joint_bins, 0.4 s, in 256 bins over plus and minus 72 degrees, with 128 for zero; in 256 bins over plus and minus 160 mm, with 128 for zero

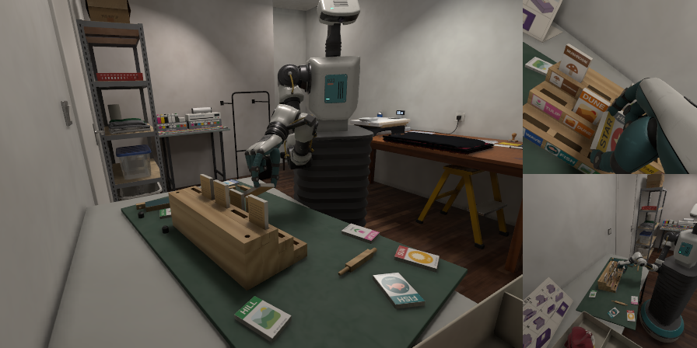R joints 20 -5 108 -29 -77 37, 543 -277 159, 34 -2 -94, 72 -64 27, 34, tips 15 13 124, 15 78 125, 6 45 62, -10 42 56, -22 41 51. Torso joints 395. Base. Camera 1225 -245 387, -96 -6 -29, -5 100 -4

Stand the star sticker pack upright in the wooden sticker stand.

131 130 121 100 121 178 50 127 128 128 128 128 128 128 128 128 128 129 128 128 128 128 128 128 128 128
